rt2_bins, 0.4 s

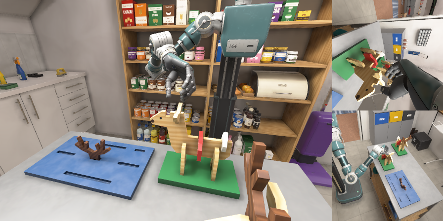R 520 -205 275, 75 -5 -66, -3 99 -11, 30, tips 15 24 125, 21 70 126, 4 69 126, -13 66 121, -28 68 109. Base. Camera 959 -106 425, -87 -27 -41, -29 96 0

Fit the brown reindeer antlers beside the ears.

0 139 91 128 132 126 70 144 128 127 128 128 128 128 128 129 128 128 131 128 128 131 128 128 128 128
